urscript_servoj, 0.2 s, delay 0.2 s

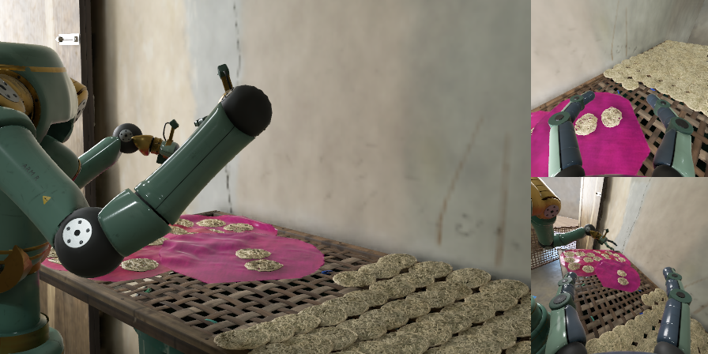R joints 49 30 -13 99 124 -84 24, 379 -75 1169, -18 98 -7, 91 20 36, 83, tips 0 -50 96, 0 49 97. L joints -26 20 54 138 66 -52 66, 297 368 1032, 97 1 -24, -2 -99 -11, 53, tips 0 33 97, 0 -30 97. Torso joints 404. Camera 438 -1083 1240, 0 99 -17, 100 0 2
servoj([0.8532, 0.5287, -0.2300, 1.7251, 2.1634, -1.4742, 0.4153]) # right
rq_move(0) # right
set_thumb([0.000, -0.050, 0.096]) # right
set_index([0.000, 0.049, 0.097]) # right
servoj([-0.4521, 0.3552, 0.9395, 2.4083, 1.1560, -0.9024, 1.1435]) # left
rq_move(94) # left
set_thumb([0.000, 0.033, 0.097]) # left
set_index([0.000, -0.030, 0.097]) # left
set_torso([0.404])

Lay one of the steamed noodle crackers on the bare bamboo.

servoj([0.8530, 0.5290, -0.2296, 1.7266, 2.1639, -1.4738, 0.4162]) # right
servoj([-0.2363, 0.2940, 0.6628, 2.2936, 0.6070, -1.0206, 1.3865]) # left
rq_move(152) # left
set_thumb([0.000, 0.023, 0.097]) # left
set_index([0.000, -0.020, 0.097]) # left
